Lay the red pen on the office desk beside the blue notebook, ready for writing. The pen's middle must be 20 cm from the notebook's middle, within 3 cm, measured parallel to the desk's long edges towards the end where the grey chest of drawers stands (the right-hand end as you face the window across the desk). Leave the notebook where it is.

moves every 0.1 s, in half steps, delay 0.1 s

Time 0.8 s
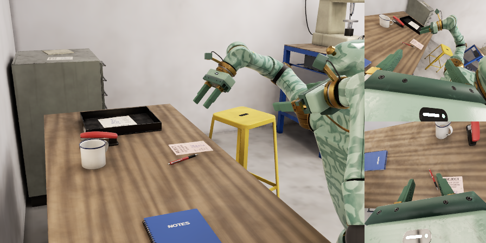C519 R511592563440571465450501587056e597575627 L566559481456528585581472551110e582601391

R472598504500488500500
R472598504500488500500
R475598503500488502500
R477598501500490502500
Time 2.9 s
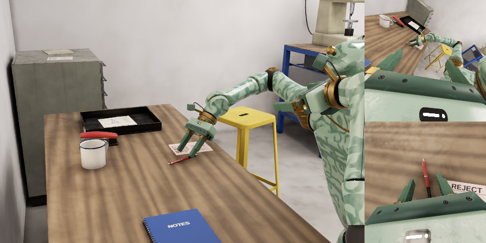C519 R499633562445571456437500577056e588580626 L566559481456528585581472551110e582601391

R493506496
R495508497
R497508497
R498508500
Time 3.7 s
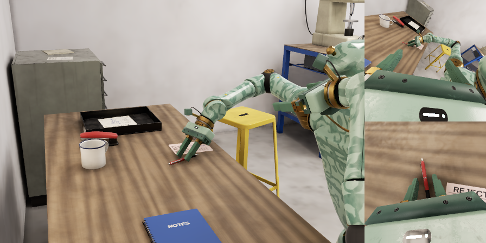C519 R497637561446571455436501577034e586581626 L566559481456528585581472551110e582601391

R502510500
R500498500
hold
hold
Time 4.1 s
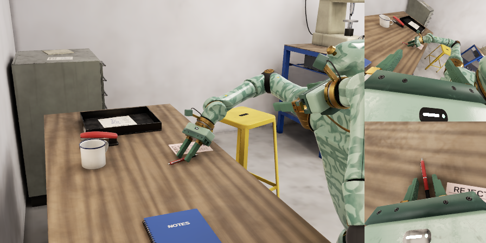C519 R497637561446571455436500577034e585581626 L566559481456528585581471551110e582601391

hold
R502498500
hold
R502498500500500500466
hold
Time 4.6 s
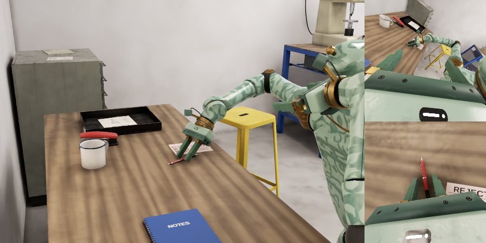C519 R497637561446571455436501577017e585581626 L566559481456528585581472551110e582601391

hold
hold
R502496500
R500488500
R499474496
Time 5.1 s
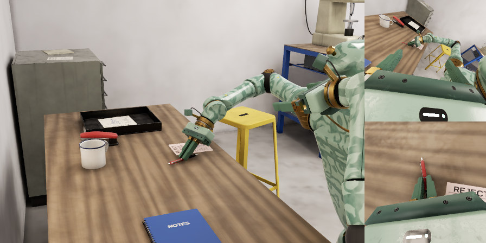C519 R497636561446571455436501577009e586581626 L566559481456528585581472551110e582601391

R497456487
R496448481
R495458478
R496474481
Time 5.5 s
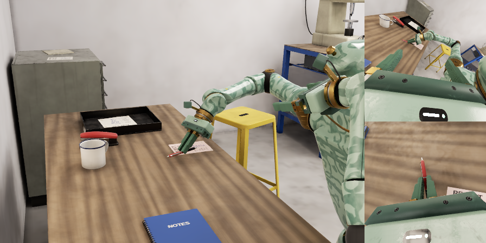C519 R496627558446571455436500577009e584581626 L566559481456528585581472551110e582601391

R499488487
hold
R500498500
hold
R500498498
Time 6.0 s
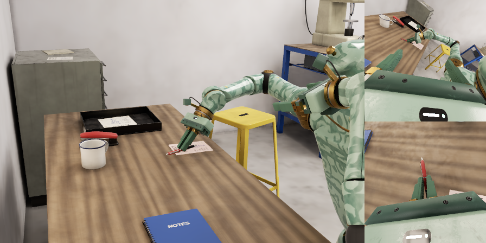C519 R496626557446571455436501577009e583582625 L566559481456528585581472551110e582601391

R499498485
R495496468
R486496442
R481496418
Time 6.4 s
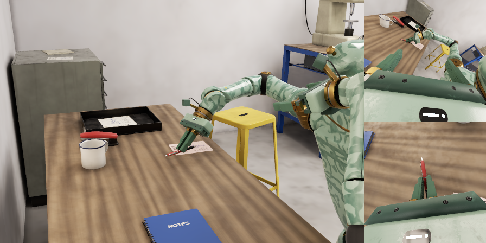C519 R495625550446571455436501577009e578585624 L566559481456528585581472551110e582601391

R478496405
R479496403
R479498401
R479502401e417540439
